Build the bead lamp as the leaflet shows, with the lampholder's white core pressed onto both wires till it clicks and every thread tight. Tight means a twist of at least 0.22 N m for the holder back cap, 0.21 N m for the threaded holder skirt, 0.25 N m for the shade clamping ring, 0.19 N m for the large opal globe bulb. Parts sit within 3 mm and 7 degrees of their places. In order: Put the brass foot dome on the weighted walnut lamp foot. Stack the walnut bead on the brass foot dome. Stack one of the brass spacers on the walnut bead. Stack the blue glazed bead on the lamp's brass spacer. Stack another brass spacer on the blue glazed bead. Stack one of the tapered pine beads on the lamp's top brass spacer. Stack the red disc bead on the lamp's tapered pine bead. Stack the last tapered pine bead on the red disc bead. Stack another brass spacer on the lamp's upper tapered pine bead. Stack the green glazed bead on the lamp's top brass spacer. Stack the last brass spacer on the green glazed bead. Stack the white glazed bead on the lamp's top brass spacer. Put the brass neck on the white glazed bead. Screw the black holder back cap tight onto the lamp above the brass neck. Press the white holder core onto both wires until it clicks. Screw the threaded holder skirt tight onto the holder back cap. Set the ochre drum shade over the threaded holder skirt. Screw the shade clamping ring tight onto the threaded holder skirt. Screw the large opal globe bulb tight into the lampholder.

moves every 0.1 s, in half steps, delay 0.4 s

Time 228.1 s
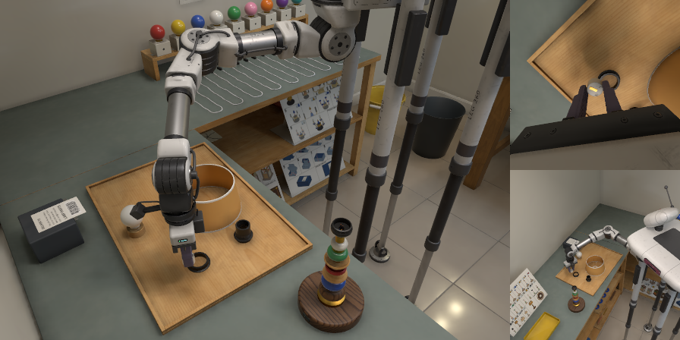C538 R459674394500600500471500596027e463589480

R538468492500454500500
R538468492500454500500
R538468492502454500500
R539468490502452500500
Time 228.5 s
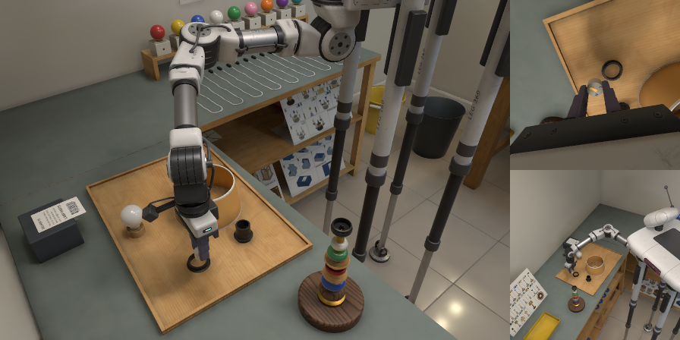C538 R468667392500600500440500580027e464585479

R539468490500452500500
R538470492500454500500
R538468492500454500500
R538468492500454500500
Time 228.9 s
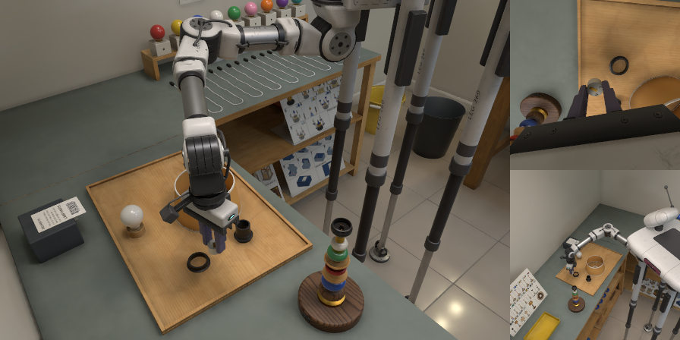C538 R476660390500600500417500555027e465582477

R538468492500454500500
R538470492500454500500
R538470492500454500500
R539468490500454500500
